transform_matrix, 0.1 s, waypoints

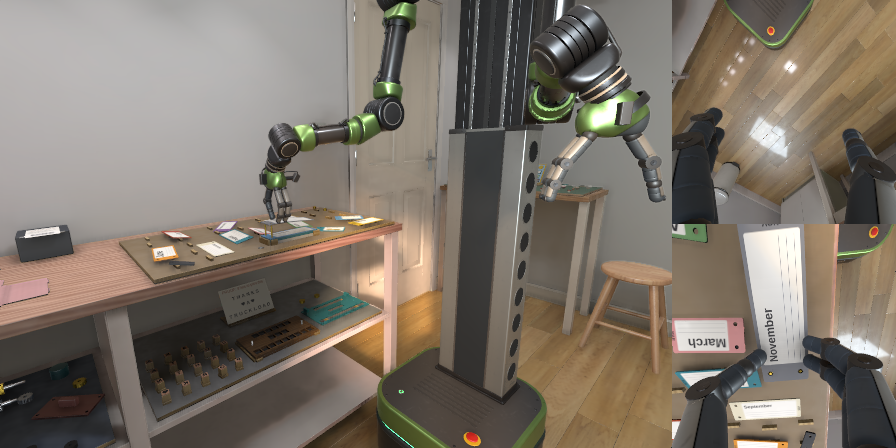R 471 -372 91, 0 0 -100, 0 100 0, 39, tips 0 -28 145, 12 28 147, -12 28 147. L 321 391 214, 0 0 -100, -58 82 0, 126, tips 0 75 145, 12 -74 147, -12 -74 147. Base. Camera 988 534 295, -62 -75 -22, -77 64 -3
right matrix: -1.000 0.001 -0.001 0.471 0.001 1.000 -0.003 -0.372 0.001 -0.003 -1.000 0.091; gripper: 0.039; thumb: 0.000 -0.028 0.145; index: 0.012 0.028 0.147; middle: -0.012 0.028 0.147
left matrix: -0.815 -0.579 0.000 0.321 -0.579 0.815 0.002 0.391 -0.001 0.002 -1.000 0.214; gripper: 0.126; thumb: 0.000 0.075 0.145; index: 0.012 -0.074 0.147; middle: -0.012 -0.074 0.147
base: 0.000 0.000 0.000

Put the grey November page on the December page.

right matrix: -1.000 0.001 0.002 0.471 0.001 1.000 -0.008 -0.373 -0.002 -0.008 -1.000 0.080; gripper: 0.024; thumb: 0.000 -0.015 0.142; index: 0.012 0.019 0.144; middle: -0.012 0.018 0.144
left matrix: -0.807 -0.590 -0.001 0.321 -0.590 0.807 0.003 0.391 -0.001 0.003 -1.000 0.214
base: 0.000 0.000 0.001
